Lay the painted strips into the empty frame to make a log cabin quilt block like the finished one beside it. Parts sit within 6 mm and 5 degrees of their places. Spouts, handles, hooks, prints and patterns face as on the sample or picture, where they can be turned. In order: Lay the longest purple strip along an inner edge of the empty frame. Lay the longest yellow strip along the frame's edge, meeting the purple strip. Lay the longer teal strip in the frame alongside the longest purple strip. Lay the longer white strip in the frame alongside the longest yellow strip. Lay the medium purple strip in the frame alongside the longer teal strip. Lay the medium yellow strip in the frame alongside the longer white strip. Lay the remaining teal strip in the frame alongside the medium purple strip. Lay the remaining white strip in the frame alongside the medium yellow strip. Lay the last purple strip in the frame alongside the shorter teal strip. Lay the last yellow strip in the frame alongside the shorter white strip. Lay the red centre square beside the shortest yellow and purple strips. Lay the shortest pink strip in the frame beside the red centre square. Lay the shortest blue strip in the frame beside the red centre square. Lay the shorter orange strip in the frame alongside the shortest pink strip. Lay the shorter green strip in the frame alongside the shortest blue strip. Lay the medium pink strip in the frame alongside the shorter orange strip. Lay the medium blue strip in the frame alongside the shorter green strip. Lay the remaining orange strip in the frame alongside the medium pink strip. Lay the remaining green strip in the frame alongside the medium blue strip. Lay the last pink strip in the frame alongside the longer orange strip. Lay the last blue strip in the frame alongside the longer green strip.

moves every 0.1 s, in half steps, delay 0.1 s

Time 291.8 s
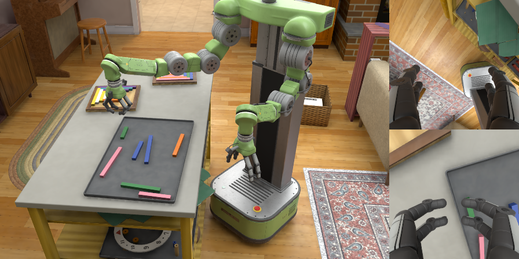C534 R409740635500600501595501468024t518480631i518520631m482520630r482480630e477691670 L548753549500600499445501584126t518574647i518426647m482426647r482574647e593712608

R530498428498456500500
R521498453498470500500e503486475
R512498478498484500500
R505498493
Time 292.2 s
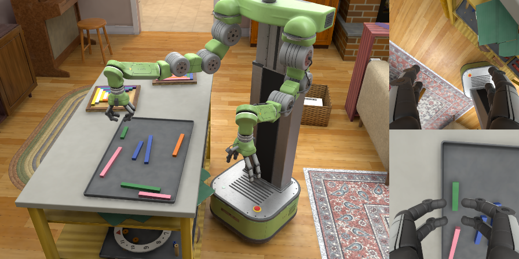C534 R414740622500600500600500497024t518480631i518520631m482520630r482480630e479689662 L548753549500600500445500584126t518574647i518426647m482426647r482574647e593712608

hold
R502498502
R502502502500502500500
R504520502500506500500
